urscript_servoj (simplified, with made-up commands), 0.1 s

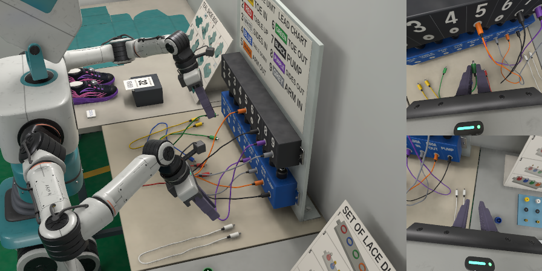R joints 128 88 -120 128 -104 73 -138, 450 -379 1022, 50 -1 -87, -2 -100 0, 26. L joints 81 20 -62 88 69 -92 49, 572 34 1049, 33 -24 -91, -22 -96 18, 12. Torso joints 381. Base. Camera 144 -1413 2047, 22 78 -58, 96 -28 -2
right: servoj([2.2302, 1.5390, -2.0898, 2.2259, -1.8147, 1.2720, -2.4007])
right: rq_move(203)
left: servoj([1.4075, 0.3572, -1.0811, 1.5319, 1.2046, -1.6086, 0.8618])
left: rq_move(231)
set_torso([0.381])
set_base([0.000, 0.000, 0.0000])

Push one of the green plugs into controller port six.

right: servoj([2.2304, 1.5400, -2.0894, 2.2262, -1.8136, 1.2716, -2.4016])
left: servoj([1.4781, 0.2227, -1.0522, 1.4212, 1.1985, -1.6293, 0.9718])
left: rq_move(255)
set_base([0.000, 0.000, 0.0001])
